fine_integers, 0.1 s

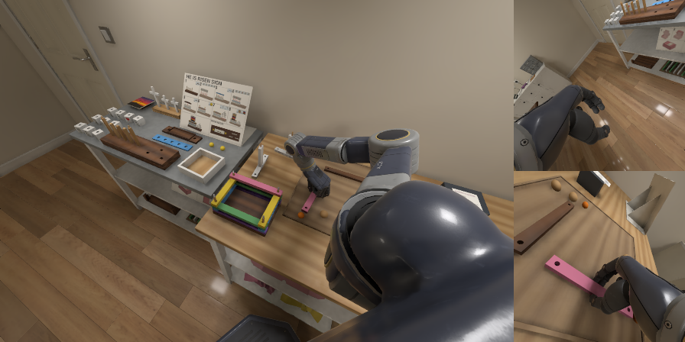R 363 -523 21, 0 0 -100, -93 -38 0, 22, tips 15 27 124, 24 63 126, 6 63 126, -10 40 66, -21 40 59. L 386 410 251, 0 0 -100, -99 -17 0, 32, tips 15 -23 124, 23 -70 125, 7 -70 125, -10 -40 66, -22 -39 59. Base. Head -34 46. Camera 99 -46 651, 57 -39 -72, -56 -83 0
36260,-52283,2110,26043,-17481,-17,2156,1501,2672,12435,2378,6316,12598,605,6342,12557,-1018,4034,6573,-2116,3953,5907,38558,40984,25082,-24035,20218,-20,3168,1510,-2346,12447,2335,-6984,12503,651,-7044,12506,-985,-4015,6583,-2170,-3909,5925,0,0,0,-6001,8043

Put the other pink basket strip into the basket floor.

36290,-52281,2050,26059,-17484,-17,536,1595,4026,12046,2284,5661,12359,607,5848,12274,-1018,4034,6373,-2116,3953,5707,38572,40977,25083,-24041,20223,-5,3221,1515,-2320,12430,2333,-6989,12501,645,-7073,12516,-989,-4008,6585,-2101,-3890,5842,1,0,3,-5994,8041
